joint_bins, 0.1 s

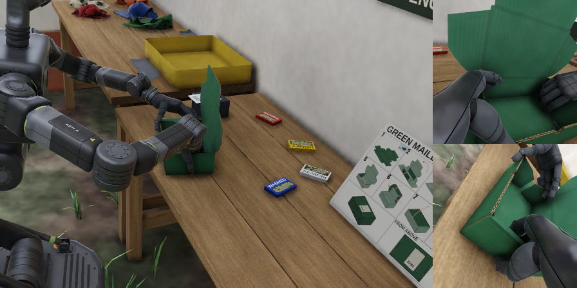R joints 81 42 -82 90 98 -53 -53, 541 -118 20, 21 -1 -98, 2 100 0, 29, tips 15 31 123, 21 75 125, 4 75 125, -13 75 122, -27 77 110. L joints 44 49 -51 113 47 -28 71, 519 72 77, 10 -82 -57, -98 1 -18, 96, tips 16 23 118, 21 -113 121, 4 -117 119, -10 -112 119, -29 -109 99. Torso joints 208. Base. Camera 277 -1412 851, 22 85 -49, 97 -21 9

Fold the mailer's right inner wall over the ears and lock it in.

128 129 128 128 128 128 128 0 128 130 128 128 125 128 128 126 128 128 127 128 128 128 128 128 128 128 128 128 128 128 255 128 128 128 128 128 128 128 128 128 128 128 128 128 128 128 128 128 128 128
